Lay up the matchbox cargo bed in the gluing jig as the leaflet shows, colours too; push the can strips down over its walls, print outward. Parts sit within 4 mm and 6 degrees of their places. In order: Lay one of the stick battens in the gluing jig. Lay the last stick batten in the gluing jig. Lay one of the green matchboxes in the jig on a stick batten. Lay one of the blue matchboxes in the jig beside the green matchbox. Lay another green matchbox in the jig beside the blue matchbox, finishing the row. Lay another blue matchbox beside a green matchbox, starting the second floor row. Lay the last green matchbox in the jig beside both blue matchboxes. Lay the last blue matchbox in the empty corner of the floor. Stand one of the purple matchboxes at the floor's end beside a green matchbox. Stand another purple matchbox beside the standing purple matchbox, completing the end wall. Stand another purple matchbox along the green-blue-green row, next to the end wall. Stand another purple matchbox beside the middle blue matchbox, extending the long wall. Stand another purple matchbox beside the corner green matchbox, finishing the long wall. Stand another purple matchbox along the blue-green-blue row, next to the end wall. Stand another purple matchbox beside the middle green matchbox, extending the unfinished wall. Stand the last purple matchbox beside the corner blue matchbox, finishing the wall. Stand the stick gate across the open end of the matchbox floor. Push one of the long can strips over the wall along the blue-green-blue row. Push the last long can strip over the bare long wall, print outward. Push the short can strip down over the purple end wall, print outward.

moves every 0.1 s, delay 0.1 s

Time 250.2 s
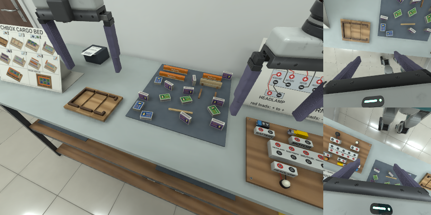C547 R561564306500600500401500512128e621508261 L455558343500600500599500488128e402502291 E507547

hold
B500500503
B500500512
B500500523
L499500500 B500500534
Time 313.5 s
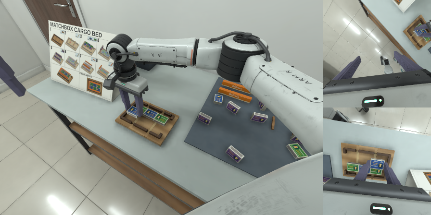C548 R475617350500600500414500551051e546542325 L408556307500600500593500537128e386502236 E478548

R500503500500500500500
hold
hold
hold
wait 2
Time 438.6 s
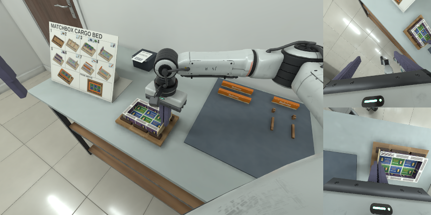C548 R506620338500600500414500551003e579546324 L408558307500600500593500537128e385502236 E478548

hold
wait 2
R500500500500500500510
R500500500500500500506
hold
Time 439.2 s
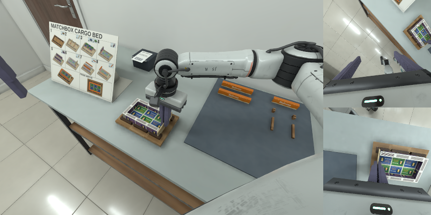C548 R506620338500600500414500551003e579546323 L408558307500600500593500537128e385502236 E478548

hold
hold
hold
R500495500
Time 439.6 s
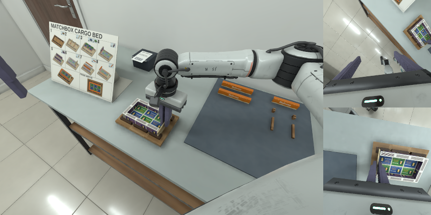C548 R506620338500600500414500551008e579546323 L408558307500600500593500537128e385502236 E478548

R500487500
R508483505500504500500
R522484513500511500500
R535490519500517500500
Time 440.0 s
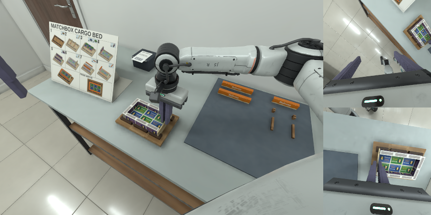C548 R506617338500600500414500552008e581544323 L408558307500600500593500537128e385502236 E478548

R543496523500522500500
R545499524500524500522
R546500525500525500500
R546501525500525500500
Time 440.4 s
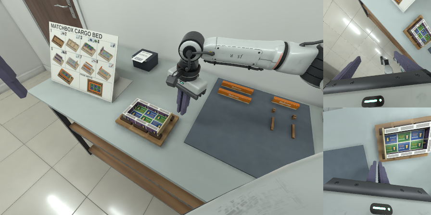C548 R525613348500600500436500577008e594543318 L408558307500600500593500537128e385502236 E478548

R546501525500524499500e521495488
R546500525500524499500e518493489
R545499525500525500500
R546500525500524500500
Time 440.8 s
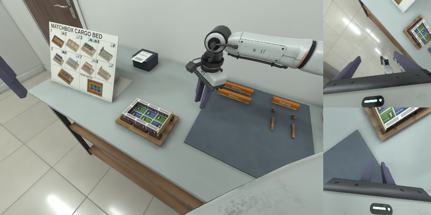C548 R543613358500600500465500594030e604541313 L408558307500600500593500537128e385502236 E478548

R546500525500524499500
R546500525501524499500
R546500525501524500500
R546500525500525500500
